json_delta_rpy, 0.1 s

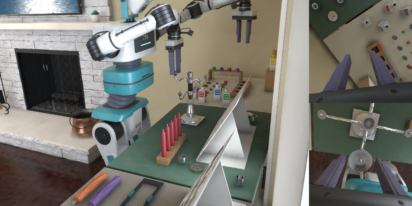R 250 120 1051, 1 0 -100, 0 -100 0, 69. L 519 481 1159, 0 0 -100, -92 39 0, 46. Base. Camera 857 -1291 1426, -44 83 -34, 89 45 -5

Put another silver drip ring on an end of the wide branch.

{"right": {"position": {"x": 3.0, "y": -4.0, "z": 10.0}, "grip": 0.60}}
